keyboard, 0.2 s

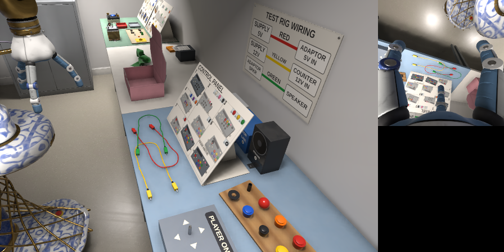R -357 322 568, 0 100 0, -17 0 99, 142, tips 0 -82 147, 71 41 147, -71 41 147. Base. Camera 669, 2 60 80, 100 -4 0

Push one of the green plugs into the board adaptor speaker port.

B 38 -29 1.2
